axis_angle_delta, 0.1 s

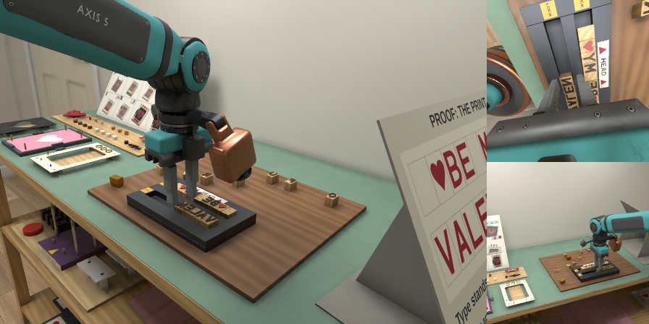R 679 -42 62, 0 0 -100, 95 -32 0, 33. Camera 192 -351 351, 86 34 -37, 38 -92 3

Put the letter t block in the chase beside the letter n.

position: 4.7 0.1 1.7; rotation: 0.17 0.96 0.22 0.1
